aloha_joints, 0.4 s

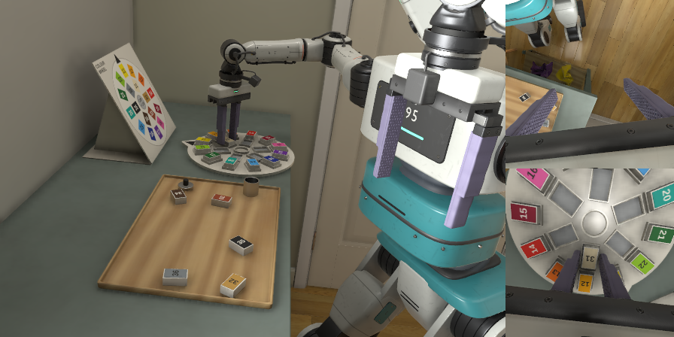R joints 81 111 -85 101 -88 86 -123, 248 -610 33, 0 0 -100, 92 39 0, 37. L joints 142 52 -100 113 -49 105 -116, 319 222 285, 0 0 -100, 0 100 0, 128. Torso joints 269. Base. Camera 760 633 551, -40 -82 -41, -91 40 8
[2.470, 0.910, -1.754, 1.981, -0.848, 1.833, -2.022, 1.00, 1.422, 1.946, -1.484, 1.770, -1.532, 1.509, -2.142, 0.29, 0.269, 0.000, 0.000, 0.000]

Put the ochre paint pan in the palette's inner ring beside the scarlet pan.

[2.470, 0.909, -1.754, 1.980, -0.848, 1.833, -2.022, 1.00, 1.426, 1.940, -1.396, 1.822, -1.510, 1.595, -2.058, 0.29, 0.269, 0.000, 0.000, 0.000]
